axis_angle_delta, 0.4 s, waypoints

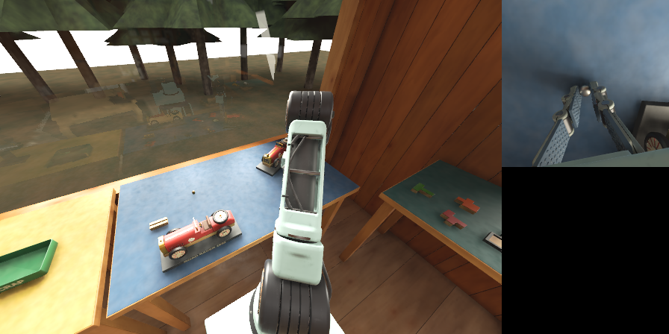R 462 -362 26, 1 0 -100, 71 70 0, 18. Base. Camera -5 97 676, 68 -34 -65, -45 -89 0

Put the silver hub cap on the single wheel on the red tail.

position: -2.6 13.3 7.4; rotation: 0.35 -0.30 0.89 0.6; gripper: 0.9
